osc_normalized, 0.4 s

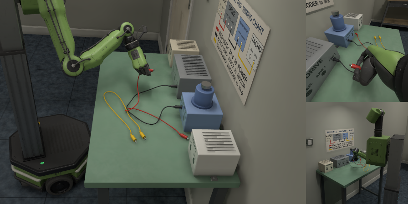R 465 -391 100, 53 4 -85, -23 -95 -19, 1, tips 17 34 106, 19 56 108, 7 45 63, -10 43 56. Base. Camera -40 -1515 857, 35 72 -60, 92 -37 9

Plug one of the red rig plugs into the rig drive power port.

[0.459, 0.370, -0.269, 0.359, 0.065, -0.027, 1.00, 0.000, 0.000, 0.000, 0.000, 0.000, 0.000, 0.000, 0.000, 0.000, 0.000, 0.000, 0.000, 0.000, 0.000, 0.000]
